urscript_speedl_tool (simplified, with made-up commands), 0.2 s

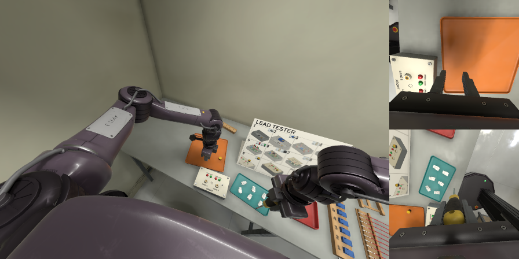R 275 521 94, -1 100 0, -8 0 -100, 33. L 70 664 352, -1 100 0, 35 1 94, 35. Base. Head 20 50. Camera 755, 0 77 64, 100 0 0

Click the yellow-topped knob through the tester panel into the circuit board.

right: speedl(in_tool([0.206, 0.068, -0.002, 0.02, 0.01, 0.70]), a=5)
right: rq_move(254)
left: speedl(in_tool([-0.195, 0.127, 0.010, 0.02, -0.03, 0.06]), a=5)
left: rq_move(173)
set_base([0.000, 0.000, 0.00])
set_head([0.00, 0.00])
